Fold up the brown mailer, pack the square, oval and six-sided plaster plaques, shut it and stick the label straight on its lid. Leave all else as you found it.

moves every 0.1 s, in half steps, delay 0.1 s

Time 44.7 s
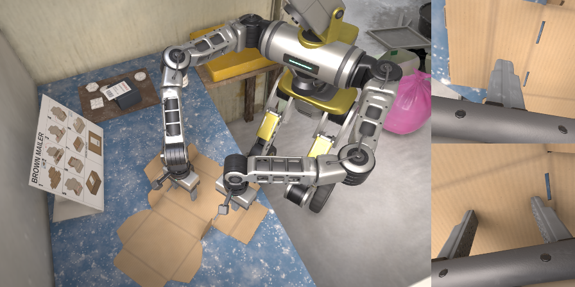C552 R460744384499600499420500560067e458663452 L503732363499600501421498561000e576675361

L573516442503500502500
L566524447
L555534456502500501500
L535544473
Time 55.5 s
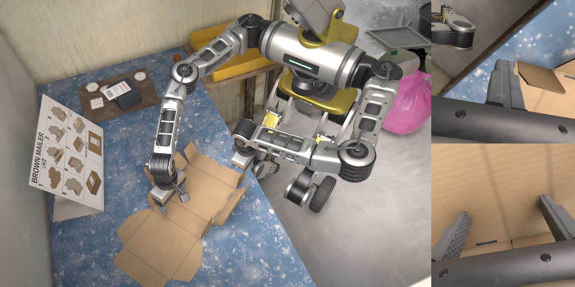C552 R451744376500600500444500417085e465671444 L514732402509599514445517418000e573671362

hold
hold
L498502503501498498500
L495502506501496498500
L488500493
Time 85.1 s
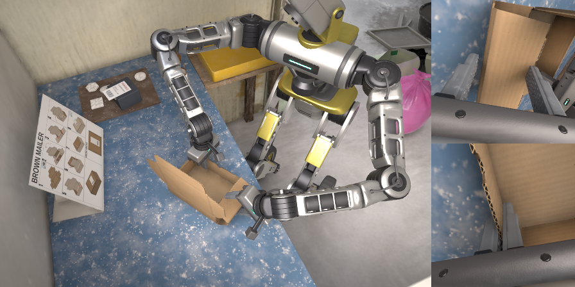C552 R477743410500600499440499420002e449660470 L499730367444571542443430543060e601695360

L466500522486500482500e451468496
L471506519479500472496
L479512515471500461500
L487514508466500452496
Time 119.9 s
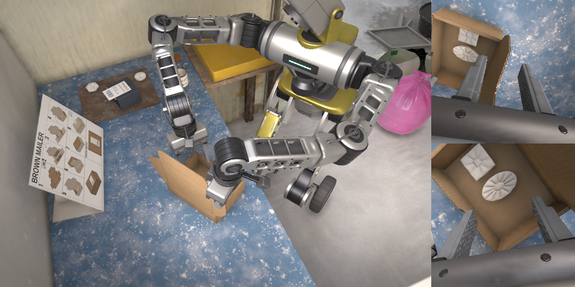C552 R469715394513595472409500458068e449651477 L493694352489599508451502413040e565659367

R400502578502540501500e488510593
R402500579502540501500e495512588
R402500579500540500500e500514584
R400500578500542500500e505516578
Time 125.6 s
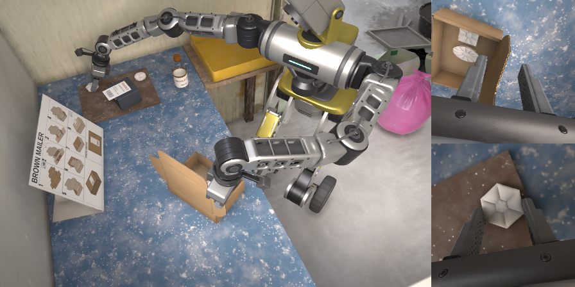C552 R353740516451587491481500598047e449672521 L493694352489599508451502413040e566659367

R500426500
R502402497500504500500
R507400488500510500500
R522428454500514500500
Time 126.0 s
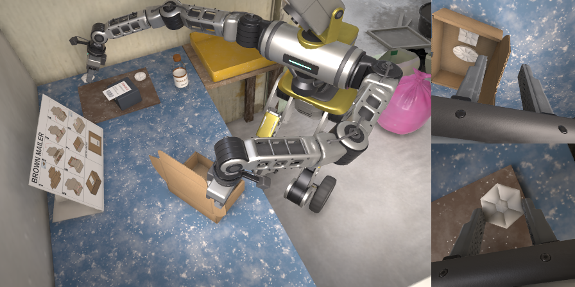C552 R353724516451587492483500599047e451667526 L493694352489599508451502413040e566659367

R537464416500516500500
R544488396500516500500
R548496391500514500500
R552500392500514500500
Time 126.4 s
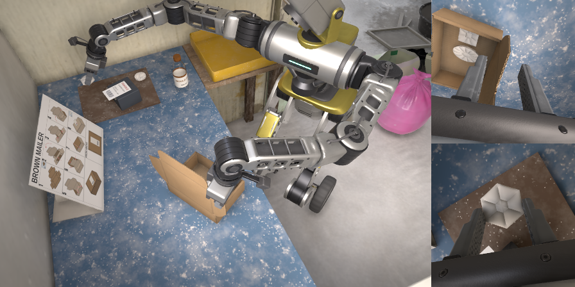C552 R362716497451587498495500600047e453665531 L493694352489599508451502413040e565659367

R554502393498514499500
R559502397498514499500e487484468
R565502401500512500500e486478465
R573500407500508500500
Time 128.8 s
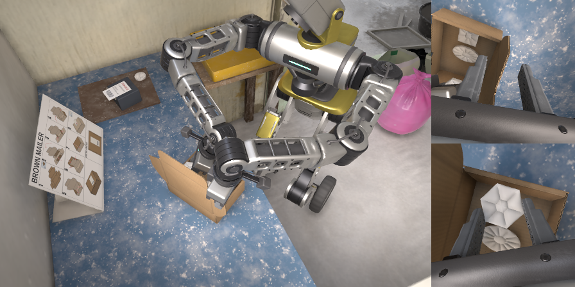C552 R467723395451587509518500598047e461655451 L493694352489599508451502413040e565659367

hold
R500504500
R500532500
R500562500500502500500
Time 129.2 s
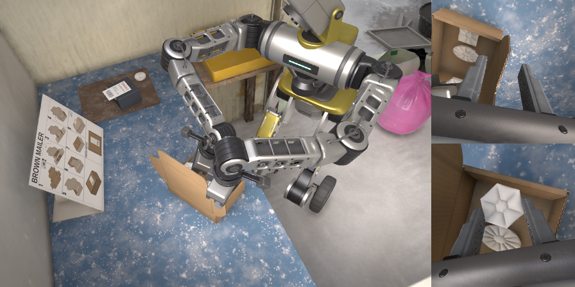C552 R467724395452587508518500598047e460655451 L493694352489599508451502413040e565659367

R500568500
R502558501
R502546501
R500538500e504514495
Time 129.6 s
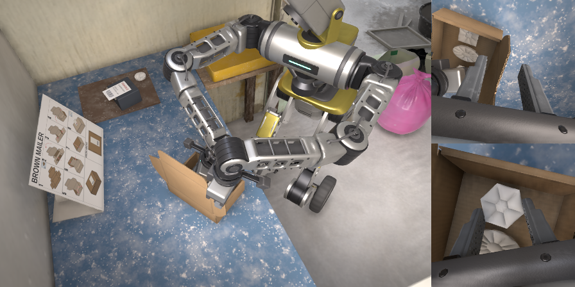C552 R467738395452587509519500598047e461663449 L493694352489599508451502413040e565659367

R500522500
R500506500500500500516
hold
hold
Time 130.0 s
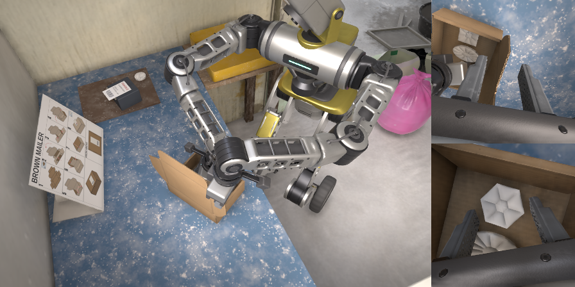C552 R467742395452587509519500598063e462665448 L493694352489599508451502413040e565659367

hold
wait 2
R500450500
R500404500501494498497
R500400497505466496500
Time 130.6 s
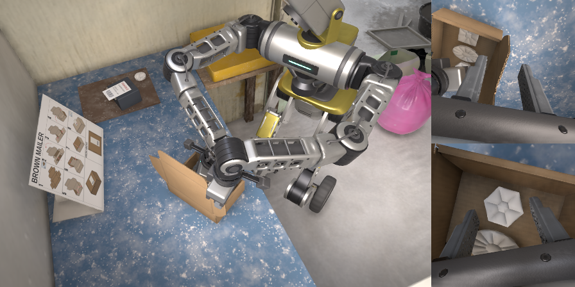C552 R467735395452587509518500598062e461663448 L493694352489599508451502413040e565659367

R498422496512438494497e482446539
R490434500515422493500e475450554
R481440506515418493500e469460569
R472444511516418492500
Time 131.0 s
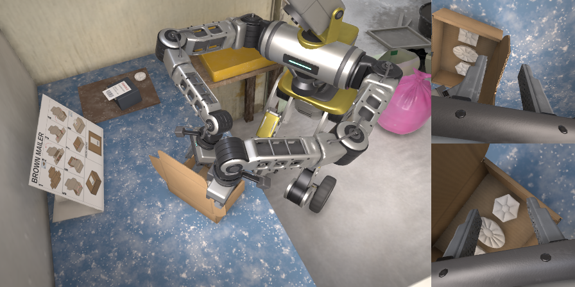C552 R466717395455589493471492595057e457651457 L493694352489599508451502413040e566659367

R467446515516418492495
R465446517514418491500
R467448518514418491497
R466448519515418493500e487494562
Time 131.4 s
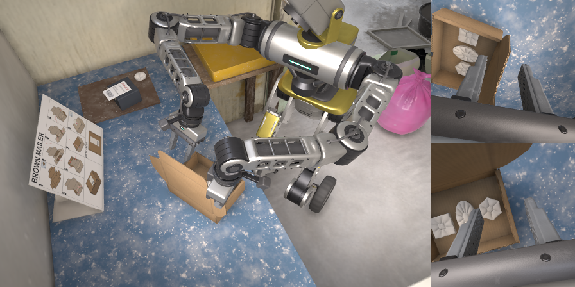C552 R458704399473594478416488553049e449647479 L493694352489599508451502413040e565659367

R466448519515418493497e492494548
R468452513516416492500e495500531
R465462507516416492497e498504509
R464478491515416493500e503504480
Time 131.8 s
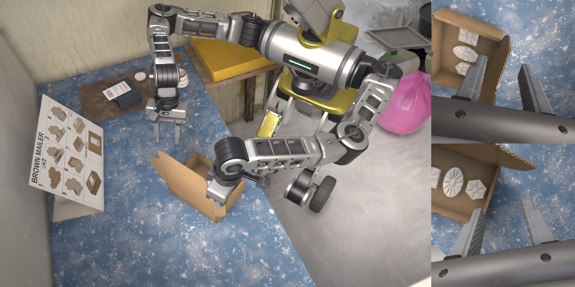C552 R451694402490597477401490500043e448647486 L493694352489599508451502413040e566659367

R465492474515416493497
R465504459515418493500
R468512456513422492500
R479510472508452496500
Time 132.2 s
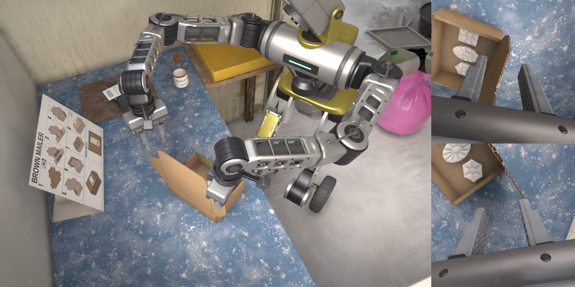C552 R443693395508599487419499441040e449648476 L493694352489599508451502413040e566659367

R492504491503484500500
R497498500499498502500
hold
R498502499499500502497 L500504500500500500497
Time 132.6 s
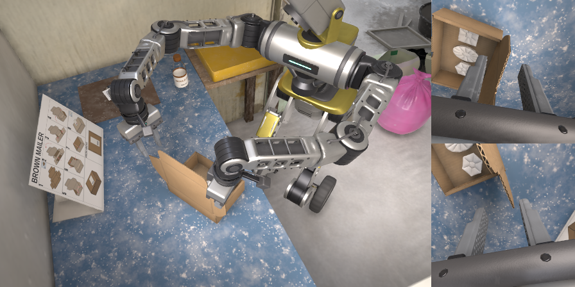C552 R441694393511599491428501430040e452650468 L493694352489599508451502413040e565659367

R500518497500496500497 L499520502500504500500
R499538494500492500497 L496536502500506500500
R499546492500490500500 L493546502500508500500
R500542493500490500500 L495542504499508502500
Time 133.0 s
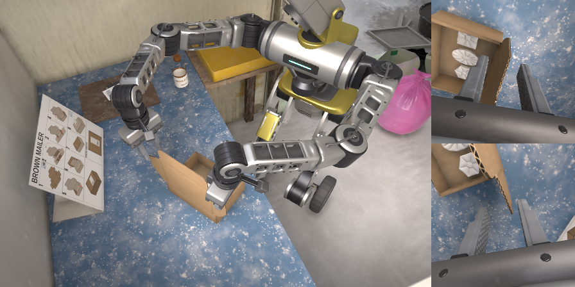C552 R441699392511599491431501427036e451652467 L492699353490599508448502415037e566661367

R500526497 L498526503
R500508500500498500464 L500508500500502500463
hold
hold
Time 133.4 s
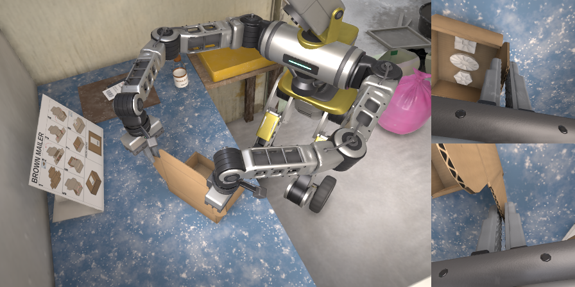C552 R441704392511599492434501425002e451655466 L492704353489599508445501416002e566664367

hold
R502500501500506500500e500490503 L499500502500494500500
R510500507499536502500 L504500511499464502500
R519500514499568502500 L509500522498432503500
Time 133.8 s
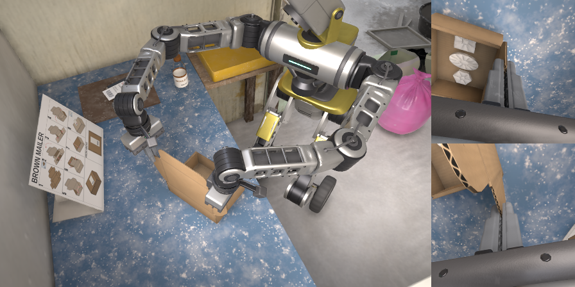C552 R442704392511599491430501428001e451654467 L492704353489599508449501414002e566664367

R525500516498584503500 L509500529498416503500
R529500514496590502500e491484536 L503500532499410504500
R531502508497592500500e498480523 L498500533498408506500
R532502504496592499500e501482508 L496500532498408506500
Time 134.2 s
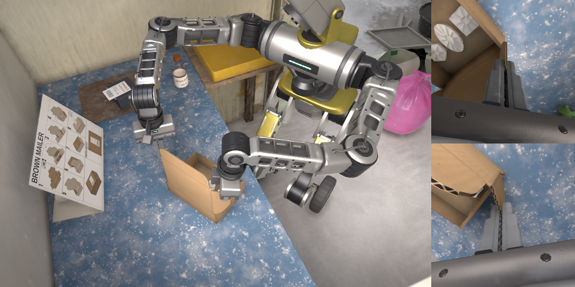C552 R448704395499599484400498492001e449650476 L494704360485599495519498402002e572666363

R530502500496588499500e504486498 L490502530498412506500
R527502497494582501500e506486492 L487502528498418509500
R527506500489570502500e503488502 L491504526493430512500
R525508506481554506500 L498508526487446518500
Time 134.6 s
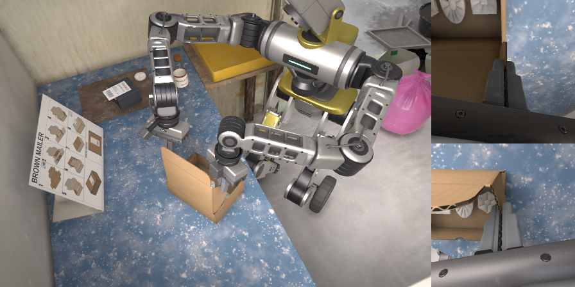C552 R453704395489598482411498546001e449648476 L492705366486598486568499427001e570666364

R523516517472532514500 L507514528477468525500
R522522524466514522500 L514520528467486528500
R523530529463506527500 L520528530460496530500
R522536531460502530500 L523534529459500532500
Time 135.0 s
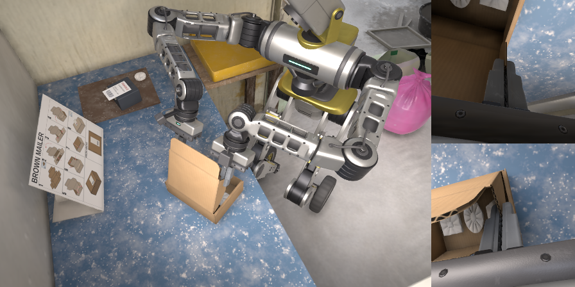C552 R459709400468586460422501563001e447649487 L495709373471587459582501442001e574670362

R520538527461500529500 L521536525460500530500
R516532519467500525500 L515532521464500528500
R510518510479502515500e497520498 L509518512480500517500
L502506504
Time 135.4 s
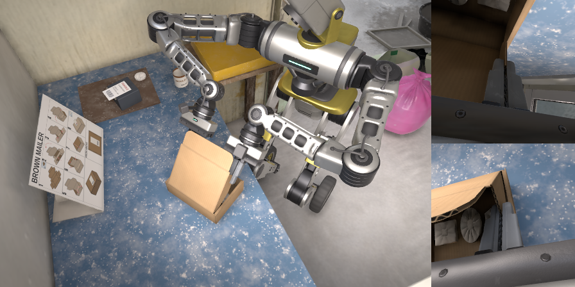C552 R463716404455567442422502563001e445656491 L498716377456568442581502441001e576674361

hold
hold
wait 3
R500498497
hold
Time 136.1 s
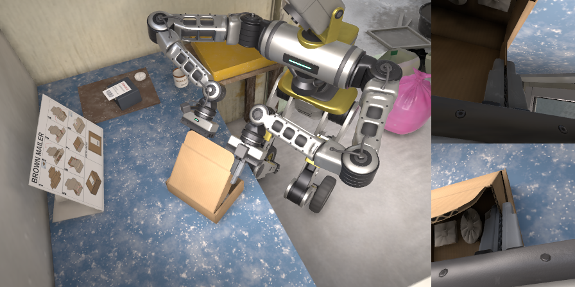C552 R463716404454567441422502563001e445656490 L498716377456568441581502442001e576675361

hold
L499500502497500500500
hold
L499498502499500502519
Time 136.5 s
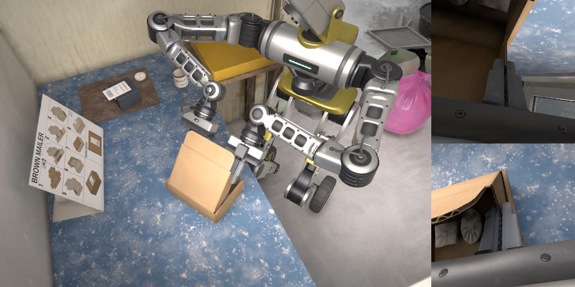C552 R463715404454567441422502563001e445656490 L498716377456568441581502442001e576675361

L500496503499498502500
L513478512504496498516
L535450523512498491500e509456492
Re501502498 L550430520518500486500e525436486
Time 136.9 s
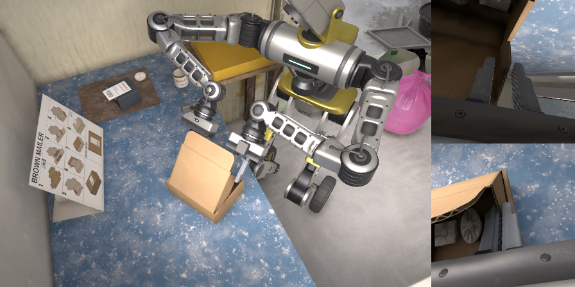C552 R463715404455567441422502563001e445656490 L501712379458570442582502443022e576674361

L559424504519502484500e543444482
L541422495519502484505e537448487
L501418496518500486500e508432503
L461422506519500484510e470436520
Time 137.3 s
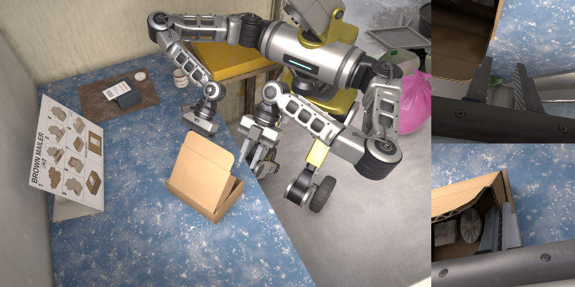C552 R463715404455567442422502563001e445656490 L510695380465581453581501442027e582661359

L437438521519502484500e442450534
L427466538518502486518e427464545
L424494553517502487500e419482552
L439522549513502489500
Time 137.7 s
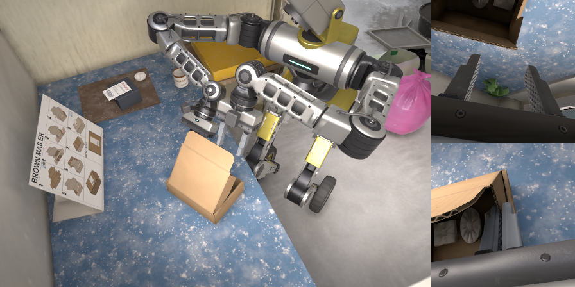C552 R463715404454567442422502563001e445656490 L496684386475590465581500441055e571650365

L468546533
L493550520499500502500
L507540515491500508500
R503498500
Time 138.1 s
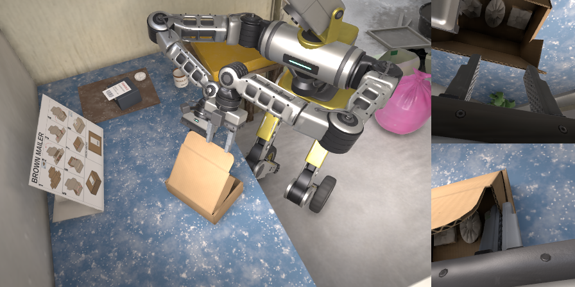C552 R462716404454567442423502564001e445656490 L491693394475591467581500441054e562653371

L498506496502500497500
R503496500498496499519 L496496492509500492500
R503492500
R503480512504496495516
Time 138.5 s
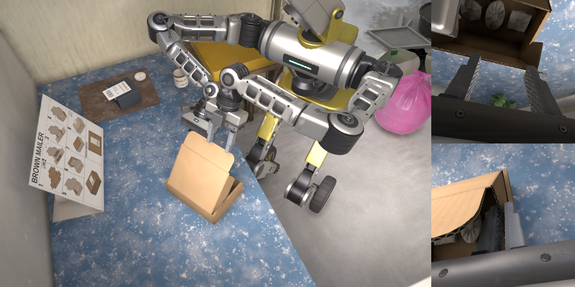C552 R462715404454567441422502563019e445656490 L490693394477593470580500440055e562653371

R505466534512496491500
R490466547513498489500
R459482549510500493500
R437496548506500495500
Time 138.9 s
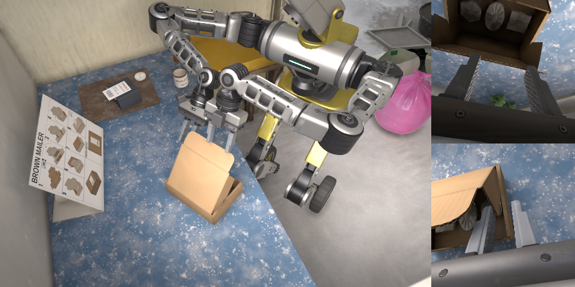C552 R461709412460573445421502561022e446653500 L490693394477593470580500440055e562653371

R430500548506500495500
R447500535505500496500
R475500517
R495500504
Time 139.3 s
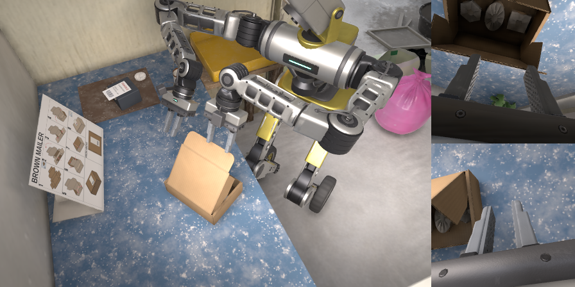C552 R449709421462576448421503561022e448658517 L490693394478593470580500440055e562653371

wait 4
R498502499
hold
R500502500
hold
hold
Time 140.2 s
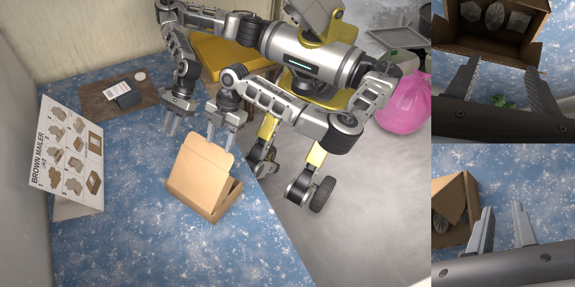C552 R448709421462576448421502561022e448658518 L490693394478593470580500440055e562653371

R468508462507496488500e493480465
R440514423511492476500e487470433
R430514406510490473500e488474409
R432514407510490473503 L500502497
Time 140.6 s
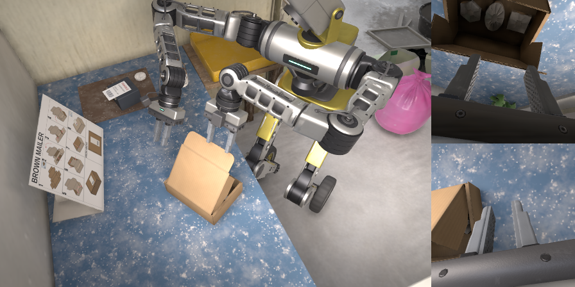C552 R440711410473583451419508559022e447655510 L490693394478593470580500440055e562653371

R436512411511490476500
R442514417509492477512
R462516420508492476500
R493518422509490474500
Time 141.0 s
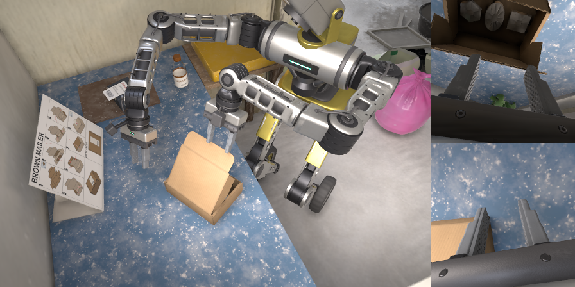C552 R427714391492590457418519555037e446654488 L490693394478593470580500440055e562653371

R517520423510490473521
R555524429511490471500
R592526436511490471520e540520412
R607526442512490474500
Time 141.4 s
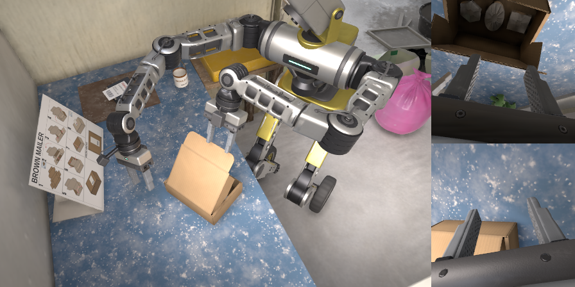C552 R435719375516592465420533550072e451661464 L490693394478593470580500440055e562653371

R609526446512490474518
R609526453510492473500
R604524463509492477500
R580522489506494485500
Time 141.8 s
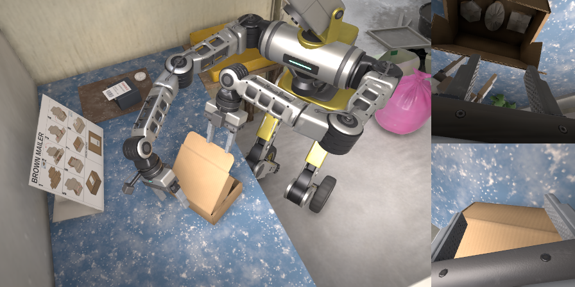C552 R459724364536590474424544548096e462667448 L490693394478593470580500440055e562653371

R551518518e475498527 L500504497
R519510524e471488536 L502516501490502507500
R506502512 L505530504478506516500
R505502504500498500500 L508544503479506515500
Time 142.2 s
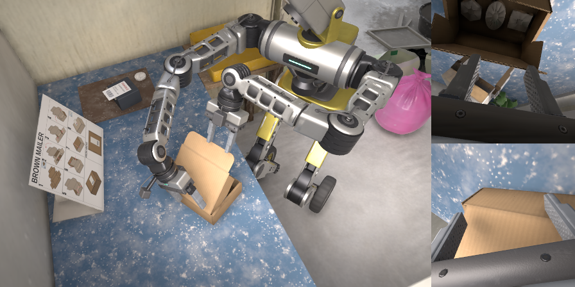C552 R468727366540588476425547547097e461668449 L491694395473590466579501439055e562653371

R506502505500496500500 L505554504487502508500
R510502507498490499500 L500562500498500499500
R512502511496482499500 L498566496510500490500
R512500511489482502500 L498560496515500486500
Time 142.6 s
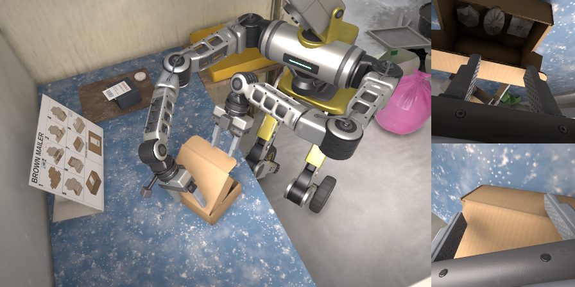C552 R469727367540588476420546538096e459668451 L492706397471588464578500437055e563658369

R510500510486486502500 L500552497515500486500
R506500512485486504500 L500544497517500487500
R506500512482484504500 L499538494517498487500
R506500509489490502500 L499524494509498492500
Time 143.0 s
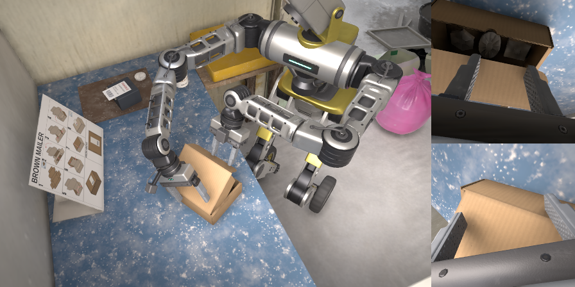C552 R470727369539587470415547524096e456668455 L492714397478594474578500437055e563663369

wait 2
R502502501501500498500
hold
L498504496
R504502505499494502500 L498512493501500498500
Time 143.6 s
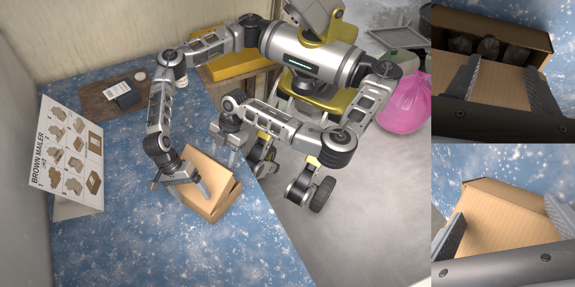C552 R470727369540586468414547520096e454668458 L492716397481595476578500437055e562665369

R505504506496488505500 L494522491
R505506506501488508500 L494528491501498498500
R504510505505490514500 L496530492
R504512505508490516500 L499530494
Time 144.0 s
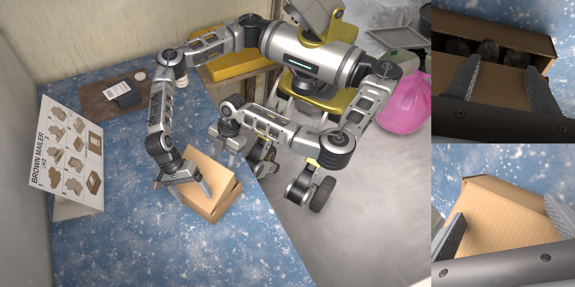C552 R471727370538587469411543514096e454668458 L492721396482596478578500437055e562667369

R505514504510492517500 L500528497
R505516504511492518500 L501522498
R505518504513492519500 L502516497
R505518504514496518500 L503508500
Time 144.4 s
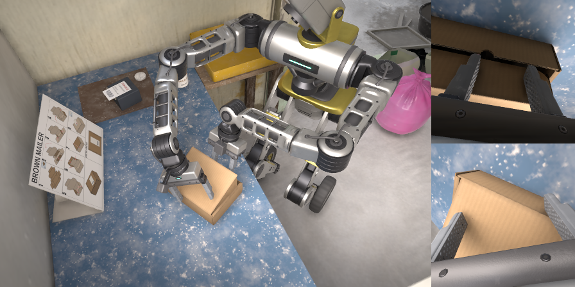C552 R472728370529593476406532510096e456666455 L492726397482596478578500437055e562670369

R503518502514498518500e520486473 L506500505
R502518504514498518500e521484471 L515488516
R503520502516498519500 L526476529
R500516500514500518500 L532454541
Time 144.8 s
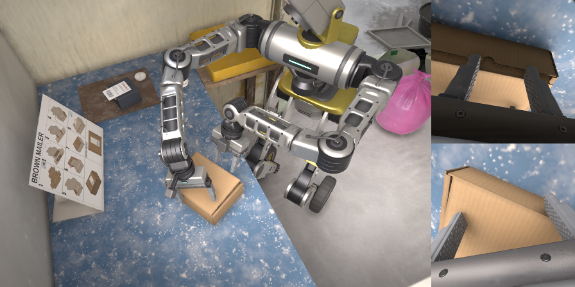C552 R472730371518597486402520510096e460663450 L495725400482596477578500438055e563670369

R498512499511500516500 L532438541
L521456525
L508486509
R497512500502502504500
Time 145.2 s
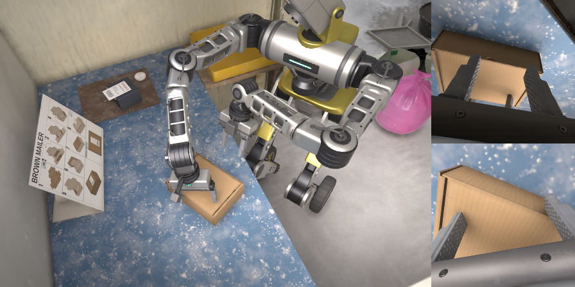C552 R473731370511599492401512511096e464661445 L501715407482596477578500438055e562665369

hold
hold
R495474496
R488436499502502507493
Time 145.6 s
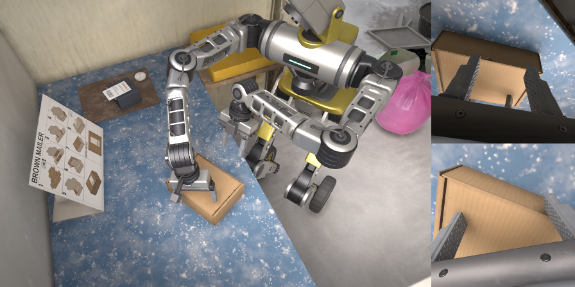C552 R473731371511599493401512511096e464661445 L501716407482596477578500438055e562665369

R463416523508508516500
R438426554517516527488e494436525
R420458578521520533500e486444537
R414488593522520531494e477464545
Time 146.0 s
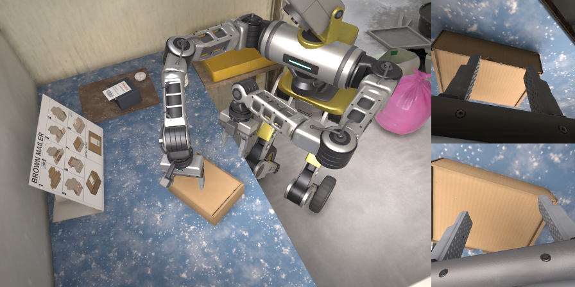C552 R461714380493600503403493522083e462649450 L501716407482596477578500438055e562665369

R410502598520518530500e474476545
R413504598520518530494e477482545
R416502597521518528500e478488543
R414502596521518528493e475504544
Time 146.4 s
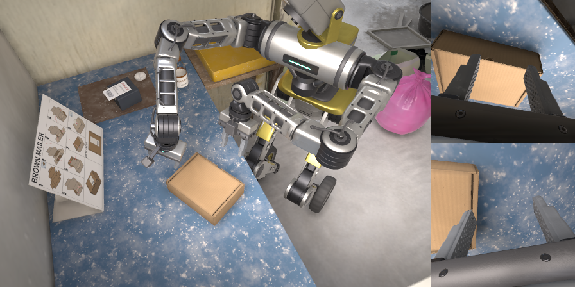C552 R444715399475595518410471531071e458645458 L501716407482596477578500438055e562665369

R414502596520518530500
R416502597519518529494
R417500596519518529500e478512543
R419500597521518528493e480518537
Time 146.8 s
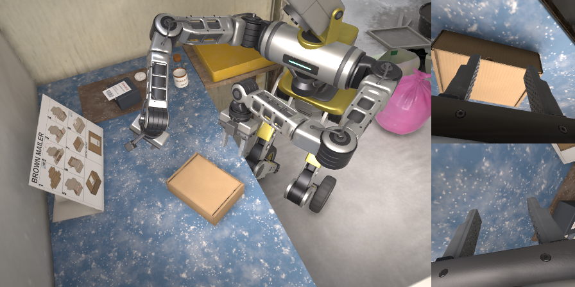C552 R425715421459584536423447537058e453645468 L501716407482596477578500438055e562665369

R419502597521520528500
R419500597520518530494e484522535
R420504598520518530500e484528535
R423510597520518530493e485536534
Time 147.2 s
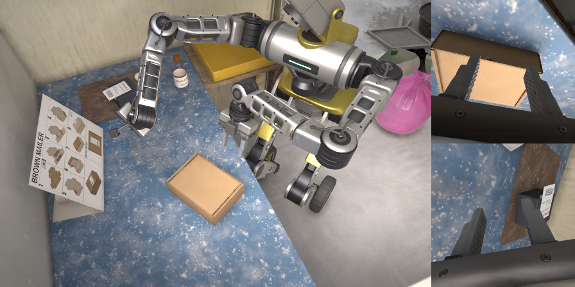C552 R405716445448564556445424536045e448651479 L501716407482596477578500438055e562665369

R429516597520518530500e486544529
R435526599520518530494e488548526
R439534599520518530500e490556520
R447536592519518529500e493560517
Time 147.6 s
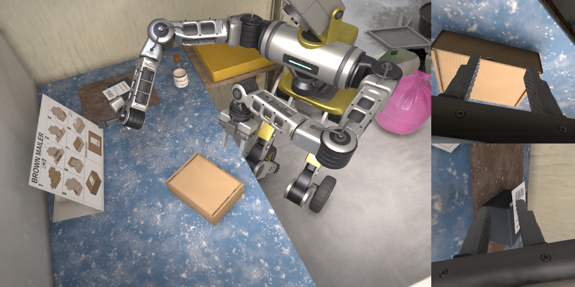C552 R392720464445545571466411530032e446659483 L501716407482596477578500438055e562665369

R468522556511510518500
R490508517504502505500
hold
L500500500
